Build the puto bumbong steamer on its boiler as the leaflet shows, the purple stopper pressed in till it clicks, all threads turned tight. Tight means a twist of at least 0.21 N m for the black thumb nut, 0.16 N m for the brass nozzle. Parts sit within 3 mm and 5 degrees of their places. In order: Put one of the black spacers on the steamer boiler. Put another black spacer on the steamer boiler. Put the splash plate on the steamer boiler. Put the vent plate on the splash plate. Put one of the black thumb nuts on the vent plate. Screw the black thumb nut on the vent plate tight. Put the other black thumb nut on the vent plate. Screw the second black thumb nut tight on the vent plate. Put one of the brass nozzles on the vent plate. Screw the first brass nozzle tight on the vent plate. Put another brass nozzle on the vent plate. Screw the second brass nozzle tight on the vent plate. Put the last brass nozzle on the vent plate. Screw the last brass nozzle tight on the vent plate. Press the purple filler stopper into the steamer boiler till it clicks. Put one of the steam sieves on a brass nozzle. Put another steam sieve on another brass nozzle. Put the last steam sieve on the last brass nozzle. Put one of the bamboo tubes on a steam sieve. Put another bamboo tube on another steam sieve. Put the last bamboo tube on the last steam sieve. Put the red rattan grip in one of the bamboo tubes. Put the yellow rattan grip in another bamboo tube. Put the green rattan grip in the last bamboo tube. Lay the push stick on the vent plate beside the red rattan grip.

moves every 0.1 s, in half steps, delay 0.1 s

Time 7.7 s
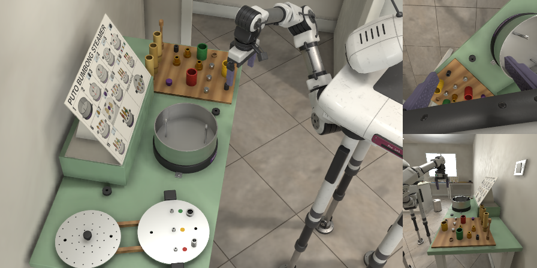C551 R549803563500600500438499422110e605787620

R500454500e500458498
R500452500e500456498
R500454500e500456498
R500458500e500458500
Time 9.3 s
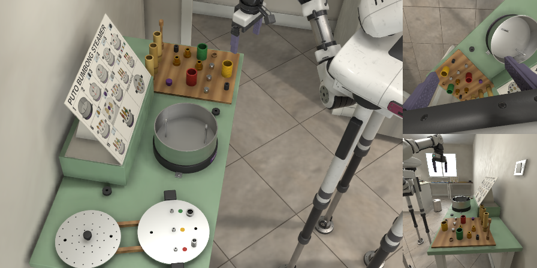C551 R549766563500600500438500422110e604752619

R500456500e500456500
R500458500e500456500
R500458500e500456500
R500458500e500458500
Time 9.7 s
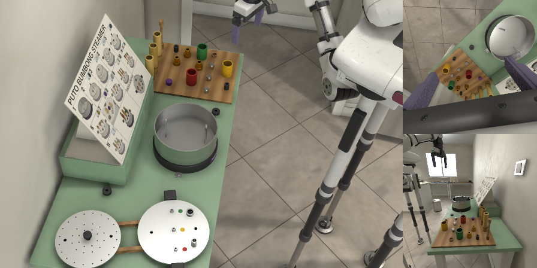C551 R549757563500600500438500422110e604743619

R500458500e500458500
R500462500e500460502
R500470500e500462504
R500480500e500474504
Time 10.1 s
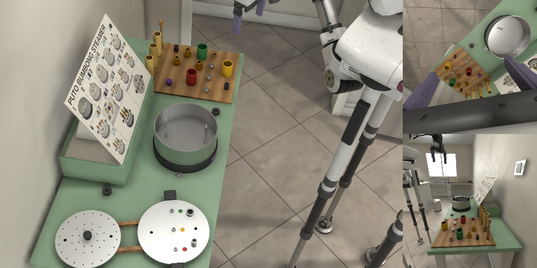C551 R549749563500600500438499422110e605734620

Re500488502
hold
hold
hold
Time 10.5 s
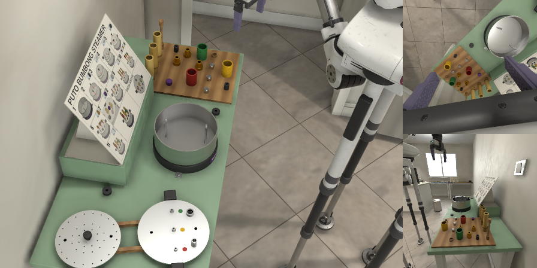C551 R549747563500600500438500422110e605732620

hold
R500498500 B501500505
B504500516
B509499530
B513499544
